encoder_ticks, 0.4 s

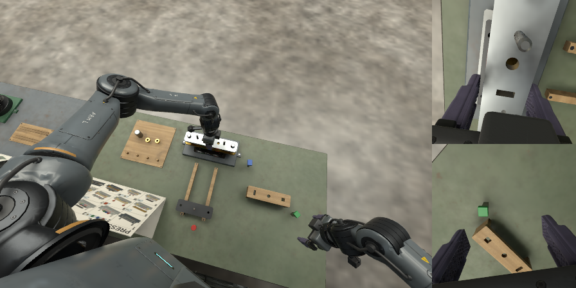R joints 85 58 -120 117 -59 -17 65, 350 -300 212, 0 0 -100, -98 18 0, 94. L joints 65 36 -101 78 -60 -15 60, 473 240 114, 0 0 -100, -94 -34 0, 61. Torso joints 612. Base. Camera 206 31 939, 30 20 -93, 56 -83 0
3016,2713,678,3381,1374,1849,2784,94,2782,2453,898,2934,1366,1882,2736,61,612,0,0,2048

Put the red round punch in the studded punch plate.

3016,2714,677,3382,1374,1849,2784,94,2797,2496,903,3079,1324,1836,2829,61,612,0,0,2048
